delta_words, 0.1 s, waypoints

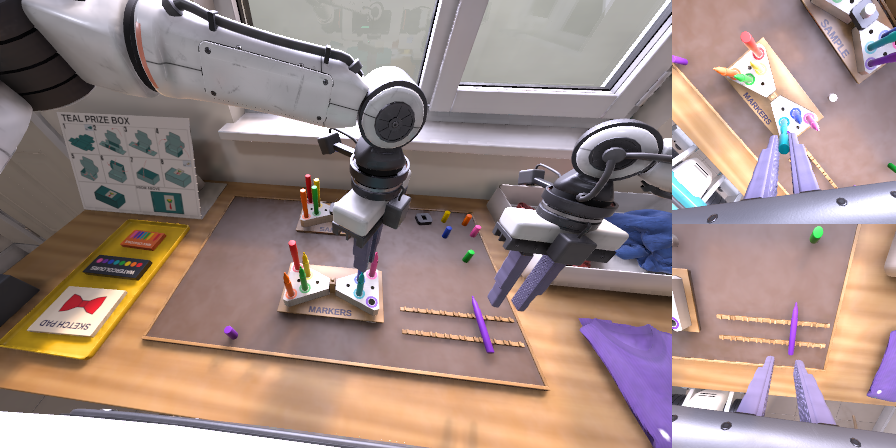R 302 379 172, -5 97 -25, 98 0 -17, 29. L 52 342 231, 0 100 -1, 59 0 81, 15. Base. Camera 527, 0 73 68, 100 0 0

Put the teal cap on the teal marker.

R right 11 down 40 near 1 tipnear 7 ccw 3 tipleft 1 L right 0 tipaway 0 close 8 B501500500
